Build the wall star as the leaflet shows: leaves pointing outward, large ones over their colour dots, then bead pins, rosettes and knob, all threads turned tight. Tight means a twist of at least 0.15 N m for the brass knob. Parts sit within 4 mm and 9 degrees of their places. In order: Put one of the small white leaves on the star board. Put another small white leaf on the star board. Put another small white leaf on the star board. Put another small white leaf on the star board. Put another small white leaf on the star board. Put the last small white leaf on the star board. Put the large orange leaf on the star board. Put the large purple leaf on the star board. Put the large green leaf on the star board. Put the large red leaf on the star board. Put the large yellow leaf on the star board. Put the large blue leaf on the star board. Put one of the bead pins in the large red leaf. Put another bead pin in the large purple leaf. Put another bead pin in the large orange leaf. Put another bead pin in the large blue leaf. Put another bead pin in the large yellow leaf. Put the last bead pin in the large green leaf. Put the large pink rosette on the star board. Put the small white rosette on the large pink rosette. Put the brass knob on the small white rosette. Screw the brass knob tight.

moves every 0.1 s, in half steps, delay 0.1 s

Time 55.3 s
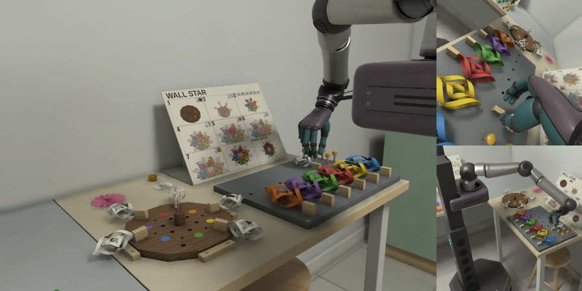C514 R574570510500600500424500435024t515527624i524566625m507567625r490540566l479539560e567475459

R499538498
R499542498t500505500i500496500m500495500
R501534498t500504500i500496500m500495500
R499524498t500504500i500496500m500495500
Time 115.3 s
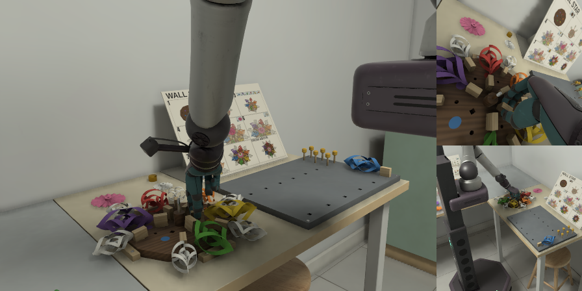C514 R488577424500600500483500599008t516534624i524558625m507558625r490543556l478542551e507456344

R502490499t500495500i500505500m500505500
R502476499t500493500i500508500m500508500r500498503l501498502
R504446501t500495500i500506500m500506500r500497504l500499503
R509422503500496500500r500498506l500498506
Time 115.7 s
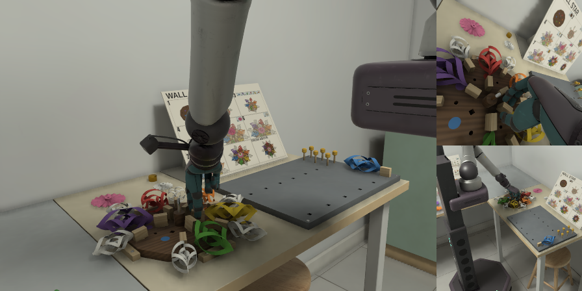C514 R487576424500600500483500599021t516528624i524565625m507565625r490542558l478541552e507455345

R529416514500488500500l500500504
R554426528500476500500
R591452546500460500500t499500500i499500500r500500502l501500502e510404622
R618474561500446500500r500500502l500500502e502424668
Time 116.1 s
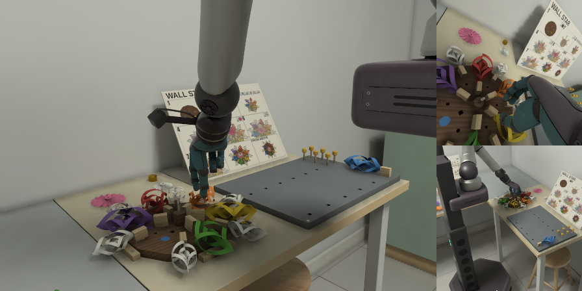C514 R492564427500600500476500597025t516527624i524567625m507566625r490541563l478540557e510443348

R640490569500436500500r500500502e501450698
R647496571498432501500r500500502l500500501e506478709
R652498569498430501500e513506709
R652498567497430503500l501499501e522528706
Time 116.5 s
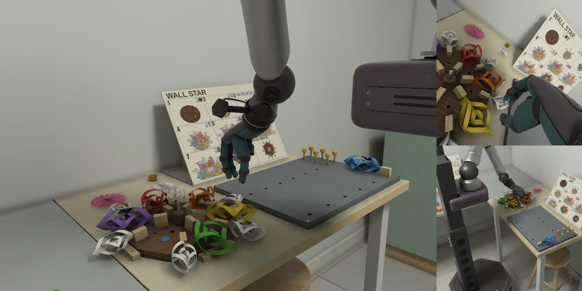C514 R512562438501600501446499584025t515527624i523567625m507566625r490540565l478540559e510433375

R654498569497430503500e532546699
R657500570496430501500e545560693
R659500571498430501500e556570681
R660500573498430501500e568576670
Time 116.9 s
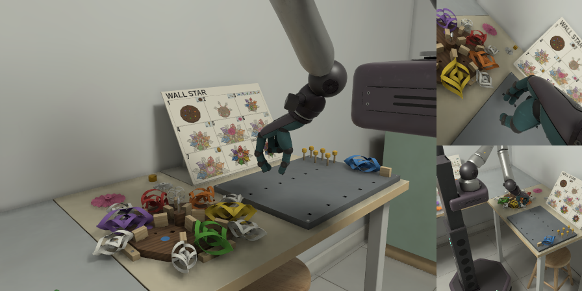C514 R535562449500600501419500558025t515527624i523567625m507566625r490540566l479539560e514438405

R660500573498430501500
R660500573498430501500
R660500573498430499500
R660500573498430499500e601578614
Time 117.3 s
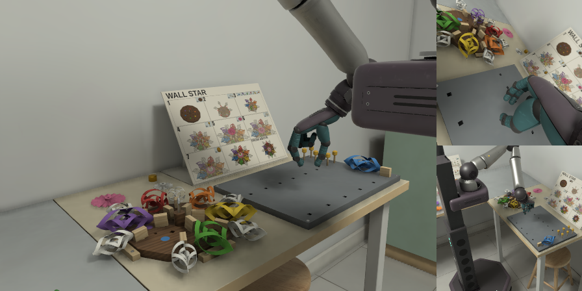C514 R558562461500600501403499525025t515527624i523567625m507566625r490540566l479539560e525450430

R658500574498430499500e608578601
R658500574500430500500e608578589
R656500574500430500500
R655500572500430500500
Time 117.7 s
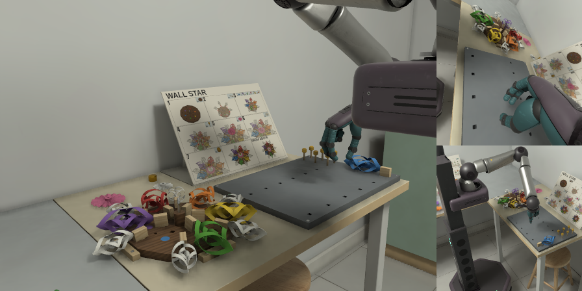C514 R582562472500600500401500487025t515527624i523567625m507566625r490540566l479539560e541461447

R653500573499430498500e633546560
R648504570499432498500e636542551
R634516564500438500500e629546539
R612530554502448499500e613552529
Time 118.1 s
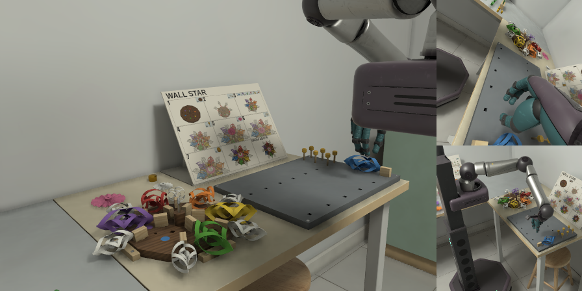C514 R608563485500600499414499448025t515527624i523567625m507566625r490540566l479539560e566472459

R577538535502464499500e580552516
R544534520502478499500e548536507
R519520509e521522502
hold
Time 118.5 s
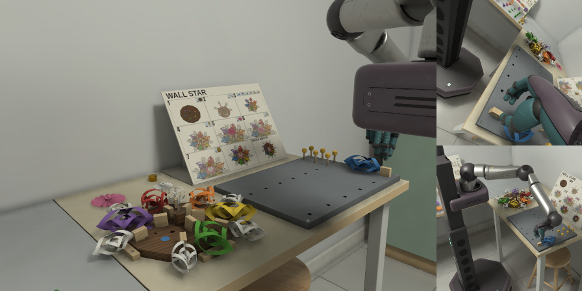C514 R618567490499600500423499436025t515527624i523567625m507566625r490540566l479539560e576477461

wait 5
R499500496
hold
R498500494
R499498496
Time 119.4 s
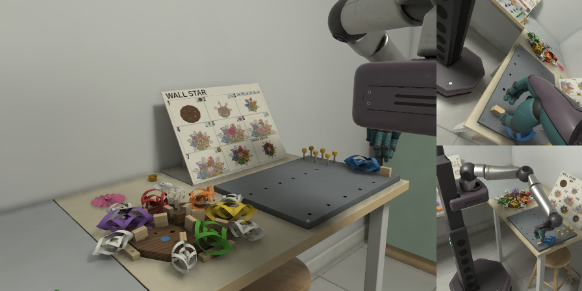C514 R618569490500600500424500435025t515527624i523567625m507566625r490540566l479539560e577479461

R499498496
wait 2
R499502498
R499506498
R499518498
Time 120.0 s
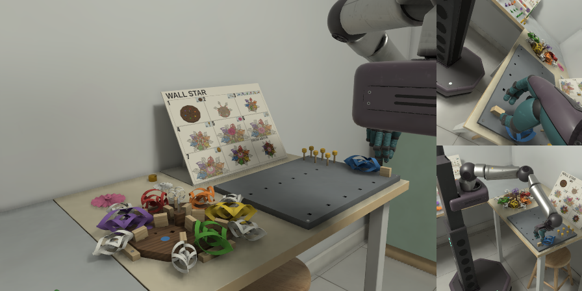C514 R618569490500600500424500435025t515527624i523567625m507566625r490540566l479539560e577479461

R499530498t500505500i500496500m500496500
R499538498
R499540498t500505500i500496500m500496500
R499532498t500504500i500496500m500496500
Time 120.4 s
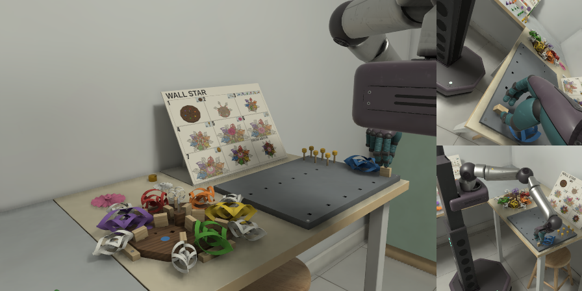C514 R618574490500600500424500435016t515532624i523563625m507563625r490540566l479539560e578482461

R499522496t500504500i500496500m500496500
R499512498t500504500i500495500m500496500
Rt500504500i500495500m500496500
Rt500499500i500497500m499500500
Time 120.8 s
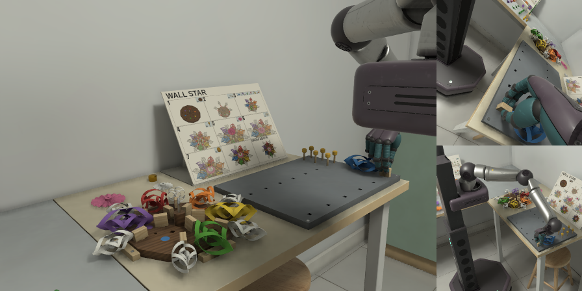C514 R618577490500600500424500435010t515534625i524559626m507559625r490540566l479539560e579484461

Rt501506498i500498499m499498499l500500499
Rt501512496i499496498m500496498r500500497l500500497
R501498498t502516494i499495497m500494497
R501488496t501514495i499494498r500500497l501500497
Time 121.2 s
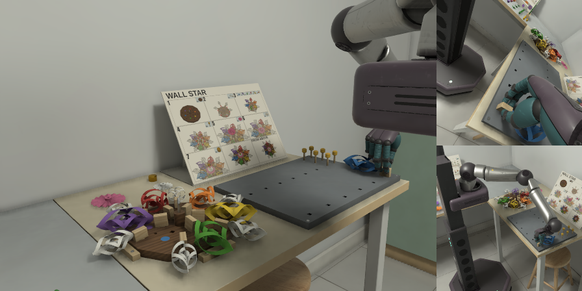C514 R618577490500600500424500435008t515535624i524558625m506559625r490540564l479539558e579484461

R501474496i499493498m499493497r500500497l501501497
R499440496t501513496
R494410495500498500500r500500497l500500498
R477394486500492500500r500500497l500500498
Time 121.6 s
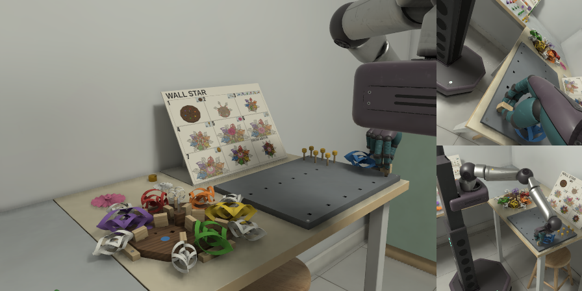C514 R618571490500600500424500435007t515536624i524558625m506558625r491540560l479540554e577480461

R453398475500482500500e431414487
R417426454500466500500e398418474
R385456436500452500500r499501498l500501498
R362480422498442501500
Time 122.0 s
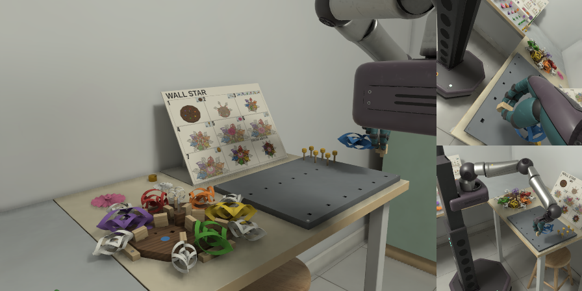C514 R611558486500600501431500427007t515536624i524558625m506558625r491540558l479540553e569470459

R349492416498436499500
R346496412498434499500
R344498411500434500500r500502499l500501500
R344498411500434500500
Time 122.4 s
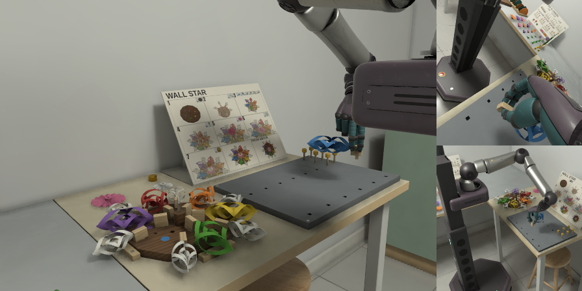C514 R585557472500600500463500407007t515536624i524558625m506558625r490541556l478541551e538462445

R346500410498434501500
R346500412498436501500
R346500412498436501500e392480357
R346498412500436500500
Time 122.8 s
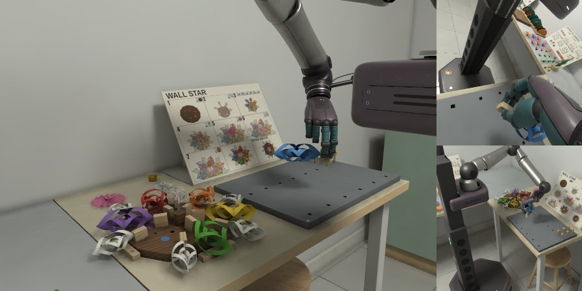C514 R564557461500600500493500400007t515536624i524558625m506558625r490543556l478542551e523458431

R346498412500434500500
R347498414500434500500
R347498414498434501500
R347500414498436501500
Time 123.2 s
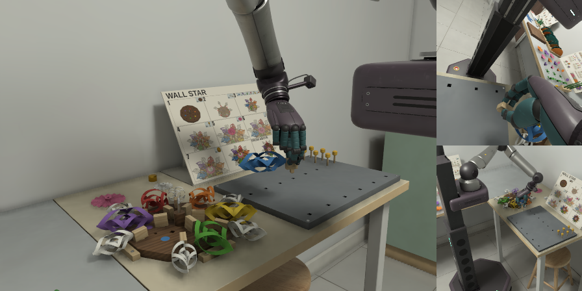C514 R536557446500600500532500405007t515536624i524558625m506558625r490543556l478542551e507454402

R347500414498436501500
R345500415500436500500e475506376
R347498414500434500500e480520377
R347498414500434500500e485528386
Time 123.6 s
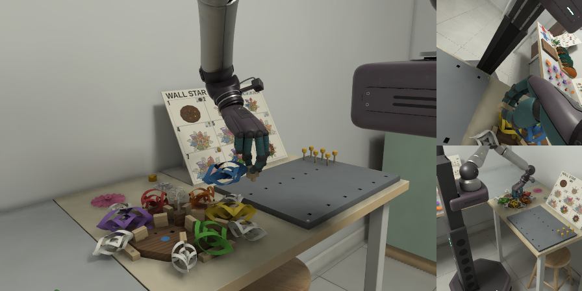C514 R515557435500600500558500419007t515536624i524558625m506558625r490543556l478542551e504453388

R349500414501436502500
R349500416501436502500
R354504416499438502500
R372522428498446501500
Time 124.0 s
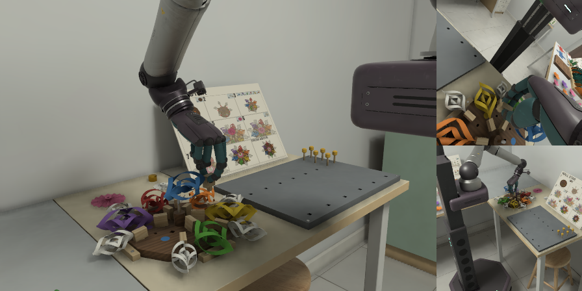C514 R492557422500600500583500444007t515536624i524558625m506558625r490543556l478542551e502457371

R399544441500456500500t501513496i498492497
R437568463501472502500
R466580479501484502500
R489572491
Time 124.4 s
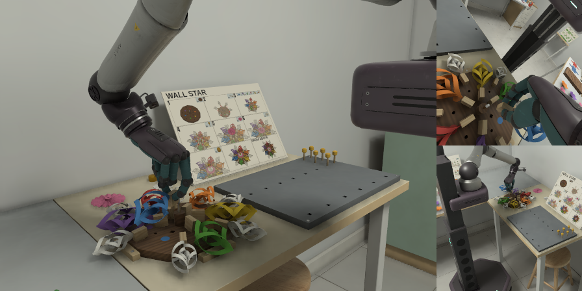C514 R476564413501600500593499464007t515536624i523558625m506558625r490543556l478542551e501465366

R497552497
R502530499
hold
hold
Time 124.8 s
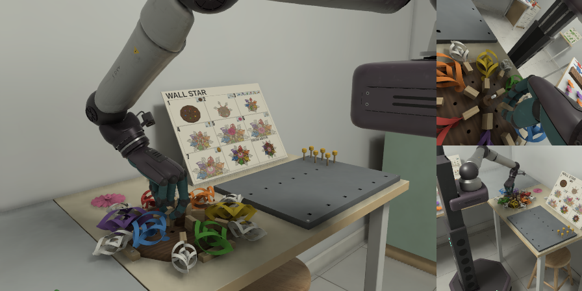C514 R475572413500600500594500466007t515536624i523558625m506558625r490543556l478542551e500472368

hold
R502498499
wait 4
R504500501
R504502501
R504510501
R502516501
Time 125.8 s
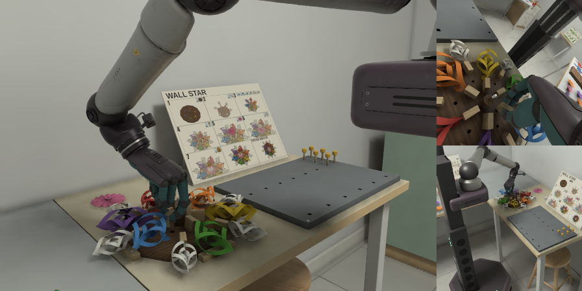C514 R475573413500600500594500465007t515536624i523558625m506558625r490543556l478542551e500473368

R502522499
R502522499
R504518499
R502512499
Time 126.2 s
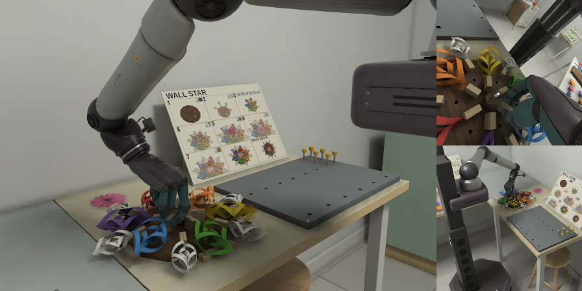C514 R475576413500600500594500465007t515536624i523558625m506558625r490543556l478542551e500475369

R502506499
hold
hold
Rt500510497i499495498m500496498
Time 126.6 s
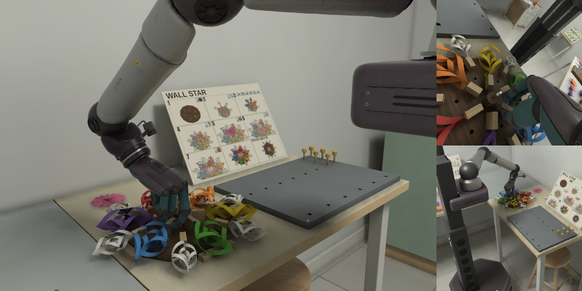C514 R475577413500600500594500465007t515536624i523558625m506558625r490543556l478542551e500476369

R502498499t500503499i500498499m500499499
Rt500499500i500501500m500501500
Rt500497500i500503500m500503500
R502488499t500495500i500505500m500505500
R504474501t500492500i500507500m500507500r500500503l501498502
